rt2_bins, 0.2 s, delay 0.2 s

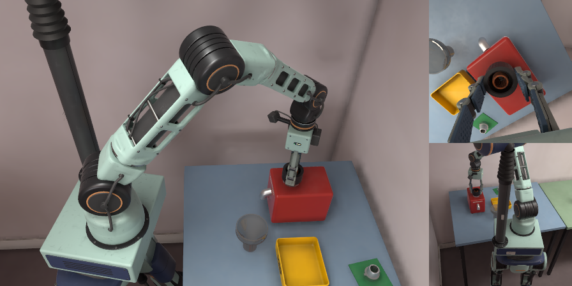R 442 295 185, 0 0 -100, 15 99 0, 57. Base. Camera 358 -506 1049, -13 70 -70, 98 18 0

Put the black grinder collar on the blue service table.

0 128 128 130 128 128 183 167 128 128 128
